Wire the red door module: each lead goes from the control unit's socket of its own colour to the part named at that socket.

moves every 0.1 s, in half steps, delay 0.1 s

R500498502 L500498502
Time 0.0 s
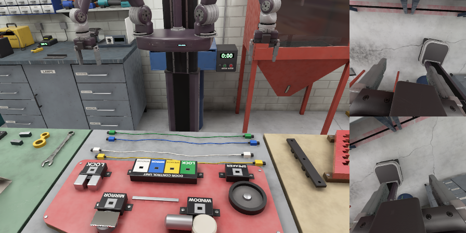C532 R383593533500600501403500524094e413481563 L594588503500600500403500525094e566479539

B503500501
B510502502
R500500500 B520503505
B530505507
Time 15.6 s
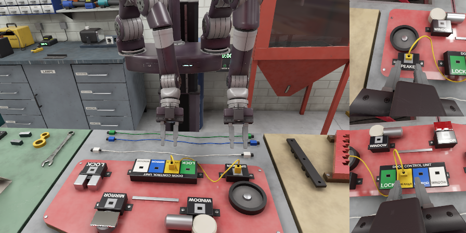C532 R484623401493578438401489496032e476513456 L544623393493578438404511524032e548508432

R457466541522480520500 L512468536520520476500
R457472543522480520500 L511474538520522478500
R452476546524480520500 L515478541520522478500
R449486549524480520500 L515486541518520478500
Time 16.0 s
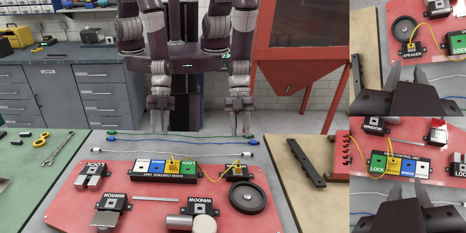C532 R475617410490587451405477478032e470501458 L547617401499587451412523542032e547498439

R446494551524480520500 L514492543518520476500
R442498552524480520500 L516498545520520476500
R439502555524480520500 L517500547520520478500
R441502556522480520500 L517500547520520478500
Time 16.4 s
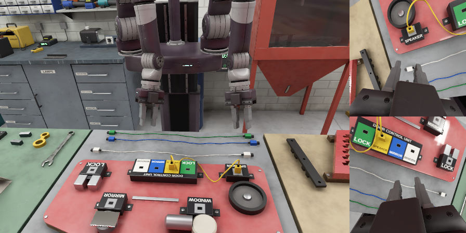C532 R463616421484592465414469459032e466495456 L551616410508592463425530559032e546494441

R441502556522480520500 L519500548520520476500
R441502556524480520500 L519500548520520476500
R441502556524480520500 L518502545518520476500
R442504554524480520500 L518504544518520476500
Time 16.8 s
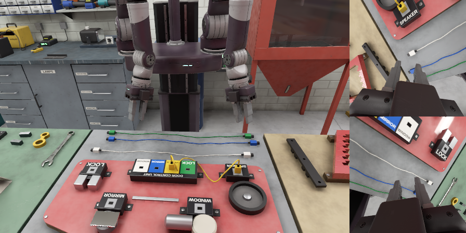C532 R451616433475594478427467440032e463493454 L556616420520594474441533574032e544492441

R442510552524480520500 L518508544518520478500
R447518549522482520500 L517516541518520478500
R452526544522480520500 L516526537518520476500
R455532541524480520500 L514532534520520476500
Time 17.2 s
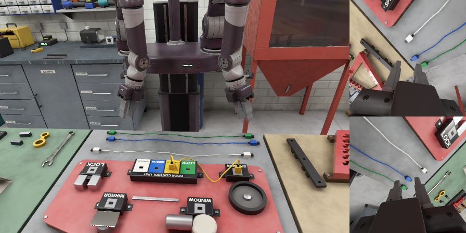C532 R439620444464593490442470424032e461497448 L560620429534593483460531586032e541497435

R458536539522480520500 L515536532520520478500
R460538538522480520500 L515538532518520478500
R459536540522480520500 L515536532518520478500
R459536540522480518500 L513534532518520478500
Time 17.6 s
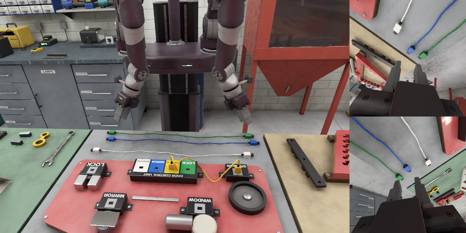C532 R430629452451587500459477412032e462510439 L564629436547588490479523595032e536510427

R460536538520480517500 L513536532518522478500
R460536536522480520500 L513536530518522478500
R463536532522480520508 L512536528518520478508
R466538531522480520500 L512540526518520478500
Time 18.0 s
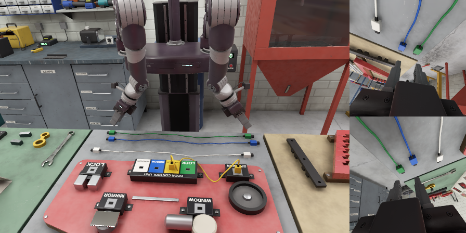C532 R421637459439579506476489403040e463526434 L567637442561579492498511599037e529527422

R473536526519482517500 L511536521515518479500
R478534521515484514500 L508532518513516482500
R486522513510490509500 L503522513509510488500
R494508507505496503500 L501508506
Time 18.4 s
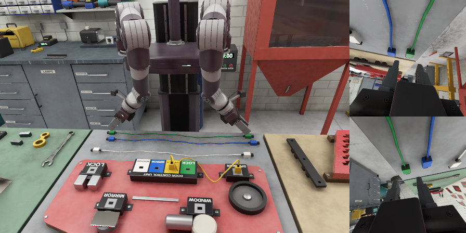C532 R417644463430571508488500401040e465540432 L569644445570571492511500599040e522541422

hold
hold
hold
hold
R499516498498500500490 L506516499500502500490
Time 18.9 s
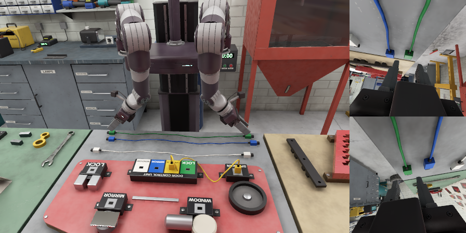C532 R416644464430571508489500401040e465540432 L569645445570571493511500599040e522541422

R499532496 L511532498500504500500
R499534496500498500500 L506532499
R500528498 L502528500
R500516502 L500516502
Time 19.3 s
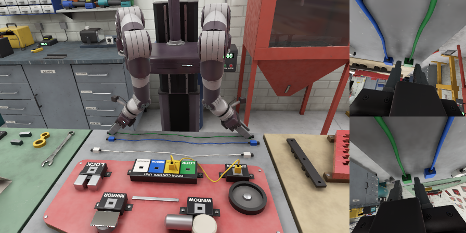C532 R416651462430571508489500401030e464547432 L571652445570571492512500599030e525548421

hold
hold
R500498502500500500497 L500498502500500500497
hold
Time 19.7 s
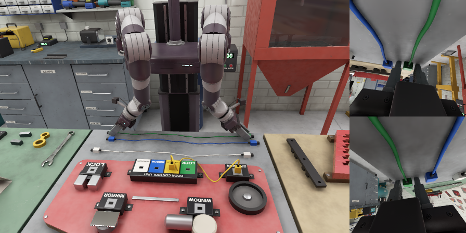C532 R416652463430571507489500401027e464547432 L571652445570571491512500599027e525549421

R500500500
R500500500500500500473 L500498502500500500473
hold
hold
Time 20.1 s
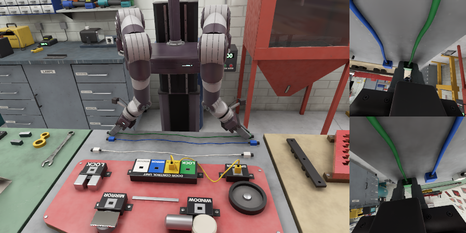C532 R416652462430571508489500401019e464548432 L571652445570571492512500599019e525549421

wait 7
R501478496493506496500 L493476496494492507500
R500458490486512490500 L482450489489484512500
R500446484481516485500 L473438485488480516500
R501442478480520483500 L466436479487476519500
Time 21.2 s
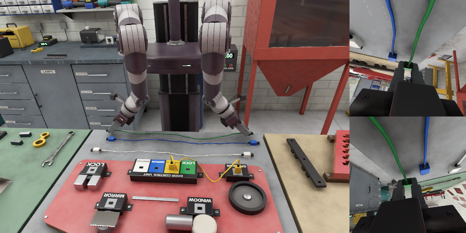C532 R417644460436576506481492402019e459536431 L567643442565576493502507600019e525535421

R501444471478520482500 L461438474485474519500
R500450467478520482500 L458442469485472519500
R500454465478520482500 L456446469485472521500
R500452465478522482500 L455446466485474521500
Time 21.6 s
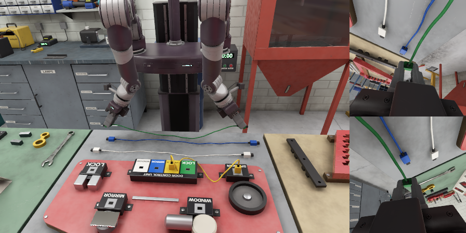C532 R417633452448585501464479409019e449517435 L558631436553584496480517597019e525513426

R500452465478522482500 L455446466485474521500
R501454463478520482500 L455448466483474520500
R501454463478520482500 L455454466482474522500
R501456463476520480500 L455464464482476522500
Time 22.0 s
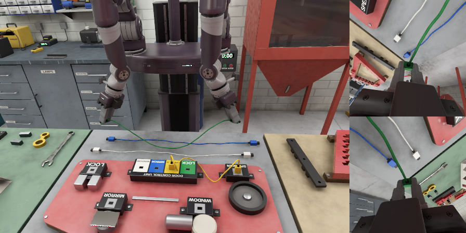C532 R417623444459591493447470421019e441501443 L548619429540591495458524588019e525497434

R502462459476520480500 L455478464480478522500
R502470457478520482500 L456488462476480521500
R501482453478520482500 L456494462476482521500
R500490449478520482500 L456498462476484523500
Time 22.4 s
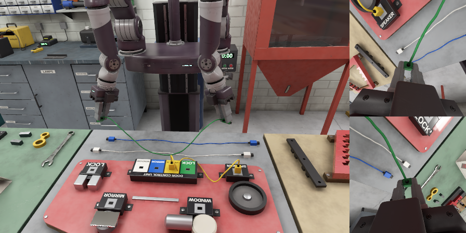C532 R418617434471594482431466436019e436493450 L537616420527595485441529575019e525493439

R501494447476520482500 L454498460474484522500
R501496447476520480500 L454496462474484521500
R500496449476520480500 L456496462474484521500
R498496448476520482500 L456496460474484522500
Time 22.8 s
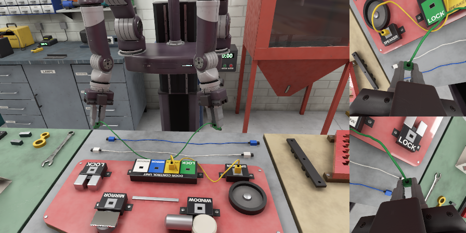C532 R417617422481593469417468455019e432494453 L527616411514594469427531561019e524494445

R501496447478520482500 L456496460474484522500
R501496445478520480500 L456496460474482522500
R499500446476520482500 L456498460476482523500
R500506451476520482500 L456502460476482523500
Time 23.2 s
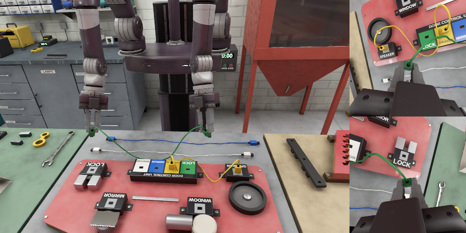C532 R417617409487589456407474474019e429498452 L517616403504588453415527545019e523500451

R501514453476520482500 L456510462478482523500
R500520457476520480500 L456518462480480524500
R499524461476520480500 L460524463480480524500
R501528463476520482500 L461528466482480524500
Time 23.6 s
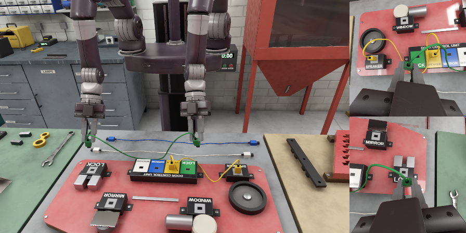C532 R417621399492581443401485492019e426506448 L507621394497580440405517527019e519509451

R500534467477520484500 L466536471484480523500
R500540473479518485500 L475540477485482521500
R500538484482514487500 L485538486487486518500
R500532492486512490500 L492534492491490512500
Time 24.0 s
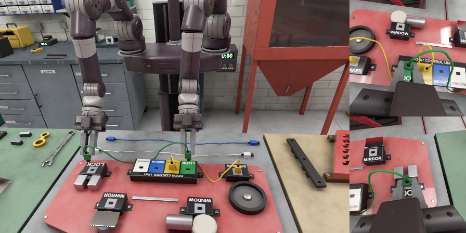C532 R417629392493573432400497507019e424519443 L501629389493572431401503513019e515521449

R502520500 L497520497494494507500
hold
R501498502498500500500
hold
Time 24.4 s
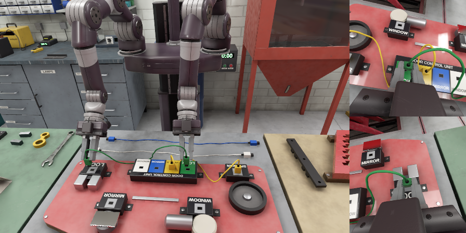C532 R417632392492570429401499510019e424523442 L500632388493571429401500510019e515525448

hold
L502500500
hold
hold
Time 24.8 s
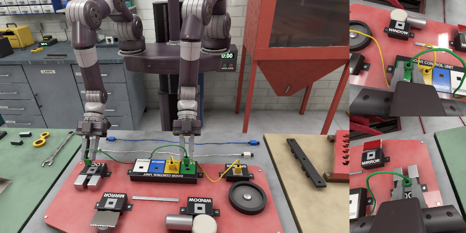C532 R417632392493570429401500510019e424523442 L500632388493571430401500510019e515525448

R504498501
hold
hold
hold
R504502501 L503504503500502500500
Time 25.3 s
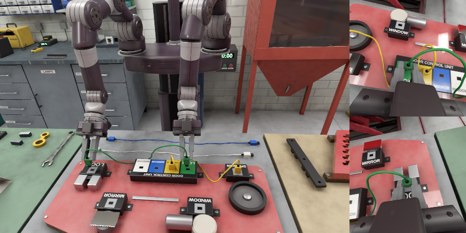C532 R417632392492570429401499510019e424523442 L500632388493571430401500510019e515525448

R506506499 L503508503
R508508500 L506510501498502501500
R506508499 L506510501498504501500
R504510499 L504512501
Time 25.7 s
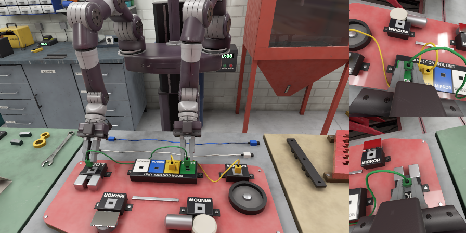C532 R418634391492570429401499510019e425525441 L501634388492570429401500512019e516527447

R504512501 L501514502
R501518502500500498500 L500518502
R500520502 L500522502
R500524500502500500500 L502524500504500501500
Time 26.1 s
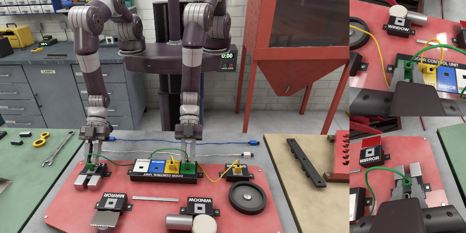C532 R418637391493570429401500510019e424528440 L501637388491569429401500513019e515531446

R502526499 L502526500
R502524499 L502524500
L502518500
R502508500 L502508500504500499500
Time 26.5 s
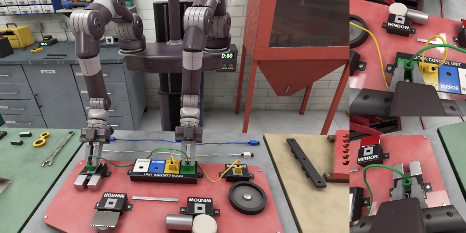C532 R418639391493569428401500510019e425530440 L501639388490569428401499513019e515533446

R501498502504500499500 L501500502
R501496502 L501498502
R501496502500500500500
hold
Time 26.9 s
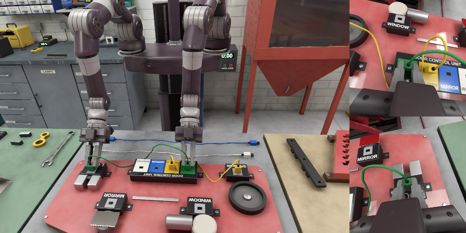C532 R418639391493571430401500510019e425529440 L501639388490570429401499513019e515532446

hold
hold
hold
hold
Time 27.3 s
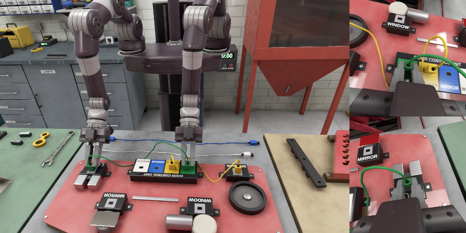C532 R418639391493571430401500510019e425529440 L501639388490570429401499513019e515531446

hold
hold
hold
hold
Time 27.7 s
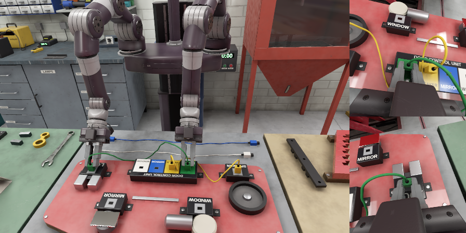C532 R418639391493571430401500510019e425529440 L501639388490570429401499513019e515531446

hold
hold
R501496502500500500513 L501498502500500500513
hold
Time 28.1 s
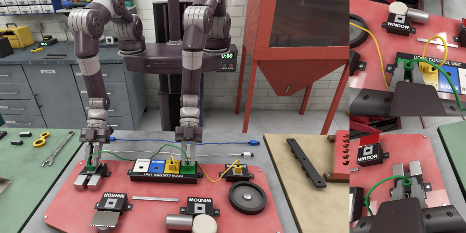C532 R418639391493571430401500510021e425529440 L501639388490570429401499513024e515531446

hold
hold
L501498502
R502490511e503494515 L502488511e500500498
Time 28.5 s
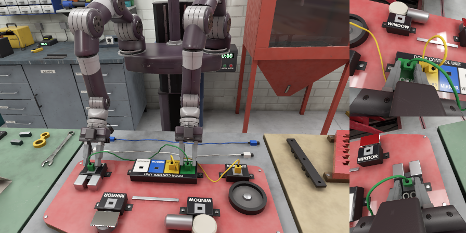C532 R418639391493571430401500510032e425529440 L501639388491570429401499513032e515531446

R503474523 L503474523e504476519
R505460532503496503500 L507456531503504497500
R505450532509492504500 L511444531505512495500
R504448528517488506500 L518442527510518492500
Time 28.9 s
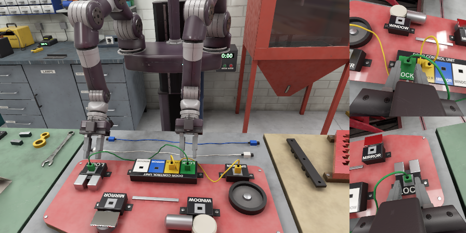C532 R419631397494573432400498507032e425520444 L502630394489572431401501517032e518522451

R501448521524482510500 L524442520515524489500
R499456520528478511500 L531450516517528488500
R497464522528478511500 L537458517519530488500
R497470522528480511500 L539468518520528486500
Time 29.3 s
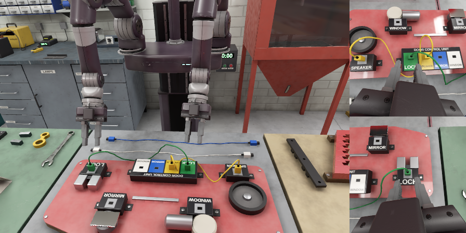C532 R419621401497584446401491491032e426505449 L508619398482580443407506537032e527508455

R496474524528480513500 L543478519519526482500
R496480526526476512500 L545486519517524480500
R494484525523476514500 L547494520516522477500
R491492529523476516500 L547500518516522475500
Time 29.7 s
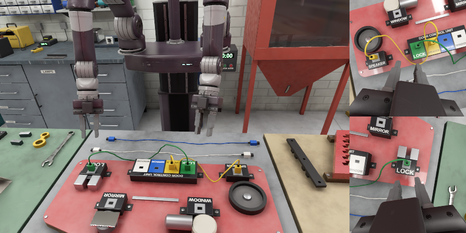C532 R417617407496593463405485472032e427498452 L517616401486589457417513555032e532501455

R492496531521474515500 L547502520516522475500
R492500531519472517500 L547500520517522473500
R492500531517472516500 L549500520517522473500
R492498533519472517500 L549500520516522475500
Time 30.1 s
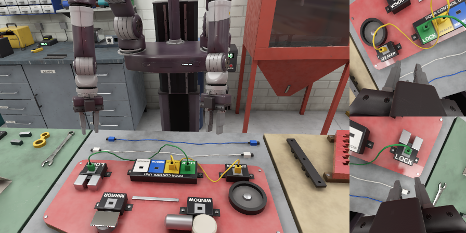C532 R415617413491596475416479450032e429497454 L527616405497595470432520570032e534499453

R492498531519474517500 L547500518516522475500
R493502527517474516500 L546504515516522475500
R491506527519474517500 L544508515516522475500
R489514526520476519500 L539516516517520473500
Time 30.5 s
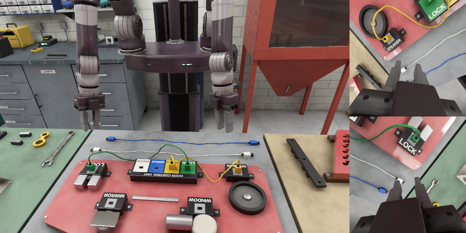C532 R414618419483598486431478431032e431498457 L537618408511598481449522583032e535500452

R490522522520478521500 L537524515515520471500
R491528520517480523500 L534530512513520472500
R493532521519480523500 L532532512515520473500
R493532519519480523500 L532532512515520473500
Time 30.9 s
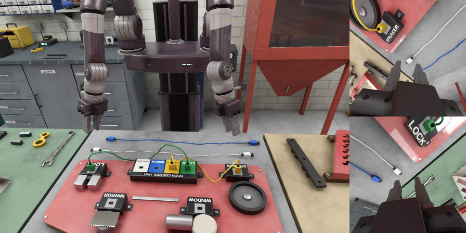C532 R411624424469595496448480417032e435506455 L545624411529595489467521592032e533507449

R491534518519480523500 L534532512513518472500
R491532518519480523500 L533532510513518472500
R493532519519480523500 L530532511515520473500
R494532517517480523500 L530532511515520473500
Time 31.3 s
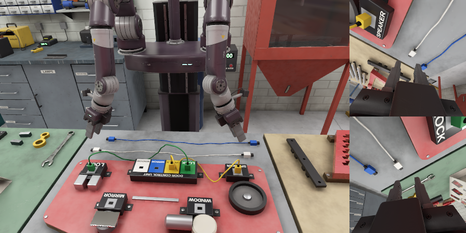C532 R409632428452588504465485408032e440516450 L552632413547588494485515598032e530517444

R492532517517480523508 L531532510513520472508
R492532517519480523500 L528534511513520472500
R494536515519480523500 L524536510514520475500
R495534511516482520500 L519532507512518478500
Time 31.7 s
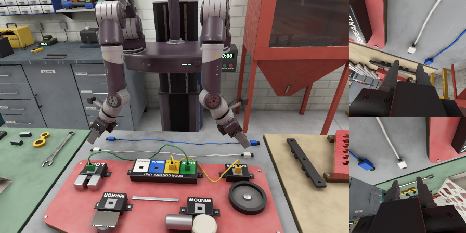C532 R408639431437577508482495402040e445528446 L559640415563577494503505600040e527530441

R496528507512484517500 L515528506509514480500
R497518505508490510500 L509518506507508487500
L503506503
hold
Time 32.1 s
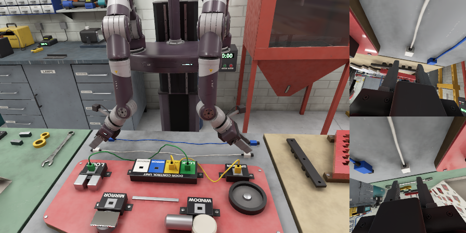C532 R407644432430571508489500401040e447536445 L561644415570571493510499600040e526537439

R501498504 L500498502498500500500
hold
R500500500500500500490 L500498502500500500490
R502508500 L498506500500502500500
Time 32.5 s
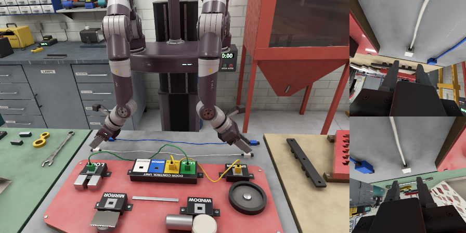C532 R407644432430571508489500401030e447536445 L561644415570571493510500600030e526537439

R504520501500498502500 L496520499
R502526500 L498526501500502500500
R502526500 L498526501
R502524500 L498524500
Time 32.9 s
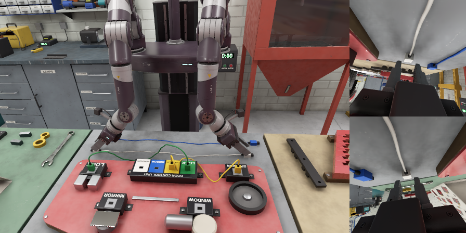C532 R407649432429570507490500400030e448541444 L560649415570571492511500599030e525542439

R501522502 L500522502
R500514502 L500514502
hold
hold
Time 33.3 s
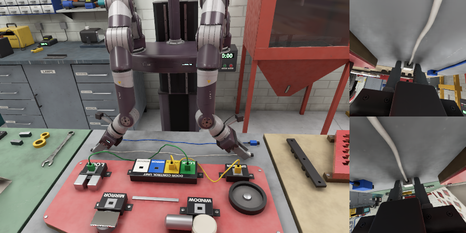C532 R407653431429570507490500400030e448545444 L560653415570571492511500599030e525545438

R501498502500500500497 L501498502500502500497
L501498502
hold
L500498502
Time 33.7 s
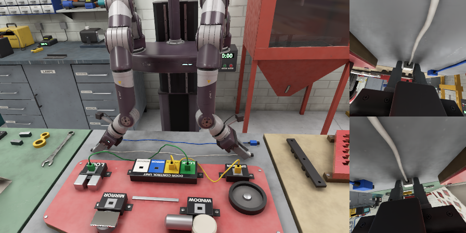C532 R408653432429570507490500400027e448545444 L560653415570571492512500599027e525545438

R500498502500500500473 L500498502498500500473
hold
hold
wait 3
R504480499494506492500 L493474494497492505500
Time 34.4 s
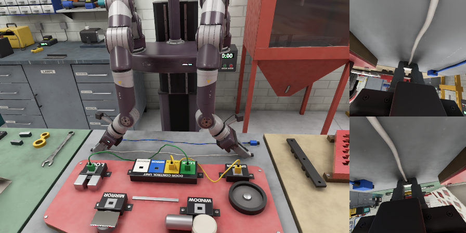C532 R407653432429570507490500400019e448544444 L560653415570570491512500599019e525545439

R512460495487512485500 L486450488491484512500
R518450494484516482500 L481438483488478516500
R522446493482518479500 L477434476487474519500
R526446488481520475500 L470436470485472521500
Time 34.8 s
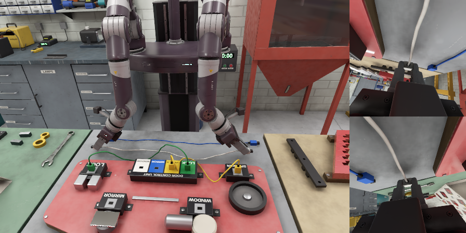C532 R411644430438578506481492402019e446530446 L557642411564577494499508600019e526531439

R527450484481522475500 L467440465485472521500
R529456484481522475500 L468444463485474519500
R530458485481520475500 L468444463485474521500
R529456482479520474500 L467444465485472521500
